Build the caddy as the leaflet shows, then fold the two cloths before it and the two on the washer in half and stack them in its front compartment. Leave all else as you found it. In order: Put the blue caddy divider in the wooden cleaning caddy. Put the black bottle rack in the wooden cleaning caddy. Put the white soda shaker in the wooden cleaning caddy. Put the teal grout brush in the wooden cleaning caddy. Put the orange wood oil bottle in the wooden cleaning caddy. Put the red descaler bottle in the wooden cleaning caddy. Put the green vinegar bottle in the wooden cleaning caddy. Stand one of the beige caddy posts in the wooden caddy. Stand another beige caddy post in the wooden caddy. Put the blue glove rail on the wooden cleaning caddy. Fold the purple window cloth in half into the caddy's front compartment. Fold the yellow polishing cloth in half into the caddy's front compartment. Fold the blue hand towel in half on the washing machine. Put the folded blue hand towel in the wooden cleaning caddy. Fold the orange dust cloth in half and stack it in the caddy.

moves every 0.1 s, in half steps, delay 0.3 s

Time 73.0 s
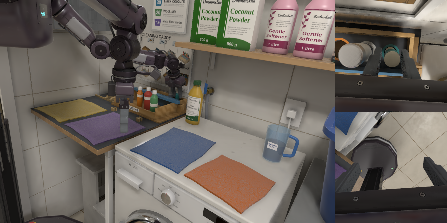C520 R474567415500600500520500402110e453473349 L522592579524593530578500437033e423526535

L493486495
L489470491
L484456486
L484444482
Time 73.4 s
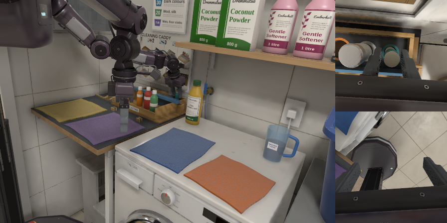C520 R474567415500600500520500402110e453473349 L522592579524593530578500437033e423526535

L479430481
L473424479
L454440484
L432462491500500500503
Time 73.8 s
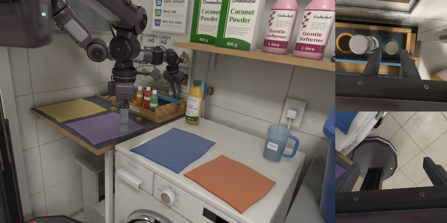C520 R474567415500600500520500402110e453473349 L520583576524592530578500437033e419530535

L415484497
L409498502498500500505
L408504504
L409504502500500502507
